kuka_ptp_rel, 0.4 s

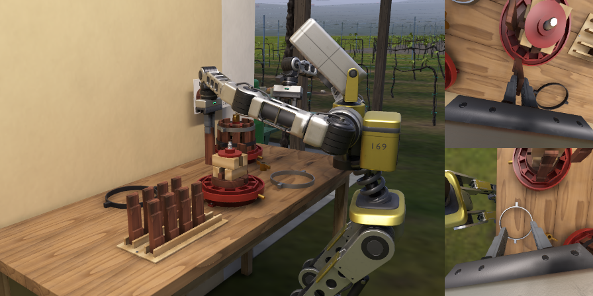R joints 136 68 -104 126 -50 87 150, 300 -195 272, 1 32 -95, 100 0 1, 48. L joints 106 -4 -90 40 -79 102 34, 546 -3 238, 0 0 -100, 20 98 0, 11. Torso joints 350. Base. Camera -100 1476 598, 36 -90 -26, -93 -37 -1

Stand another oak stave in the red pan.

R: PTP_REL {A1 -0.04, A2 0.03, A3 -0.02, A4 -0.05, A5 -0.02, A6 0.02, A7 -0.07}
L: PTP_REL {A1 0.58, A2 -1.07, A3 0.33, A4 12.15, A5 2.66, A6 -2.38, A7 37.32}
L: GRIP(0.0)
